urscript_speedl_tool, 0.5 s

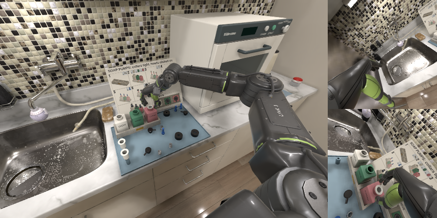R -69 422 516, -2 100 5, -90 -4 43, 39, tips 15 20 124, 24 74 125, 6 75 126, -10 42 60, -22 40 54. L -532 138 19, 0 100 0, 47 0 -88, 96, tips 15 12 123, 21 -106 124, 4 -106 125, -13 -107 122, -28 -104 102. Base. Head -28 41. Camera 1406, 0 66 75, 100 0 0

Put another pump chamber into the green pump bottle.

speedl(in_tool([0.019, 0.002, -0.017, 0.00, 0.00, 0.00]), a=5) # right
rq_move(143) # right
set_thumb([0.000, -0.004, 0.000]) # right
set_index([0.000, 0.004, 0.000]) # right
set_middle([0.000, 0.002, 0.000]) # right
set_ring([0.000, 0.000, 0.001]) # right
set_little([-0.001, 0.000, 0.002]) # right
speedl(in_tool([0.000, 0.000, 0.000, 0.00, 0.00, 0.00]), a=5) # left
rq_move(0) # left
set_thumb([0.000, 0.000, 0.000]) # left
set_index([0.000, 0.000, 0.000]) # left
set_middle([0.000, 0.000, 0.000]) # left
set_ring([0.000, 0.000, 0.000]) # left
set_little([0.000, 0.000, 0.000]) # left
set_base([0.000, 0.000, 0.000])
set_head([0.00, 0.00])
